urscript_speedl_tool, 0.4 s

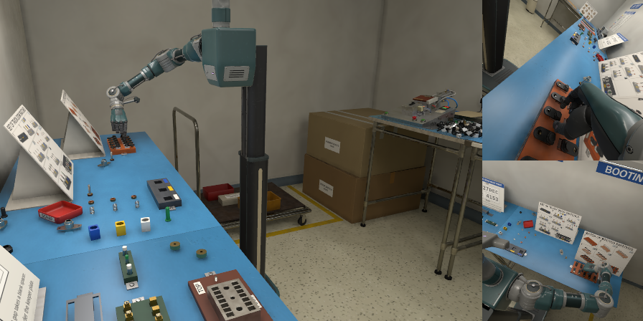R -575 435 1746, 2 100 -3, 38 -3 -93, 16, tips 15 25 124, 15 70 126, 6 42 72, -10 41 64, -22 40 58. Base. Camera 1389, 0 30 95, 100 -1 0

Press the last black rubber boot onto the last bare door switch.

speedl(in_tool([0.080, 0.003, -0.128, 0.05, 0.00, 0.00]), a=5)
rq_move(212)
set_thumb([0.000, 0.000, 0.000])
set_index([0.000, 0.000, 0.000])
set_middle([0.000, 0.002, 0.004])
set_ring([0.000, -0.003, 0.004])
set_little([0.002, -0.002, 0.005])
set_base([0.000, 0.000, 0.000])
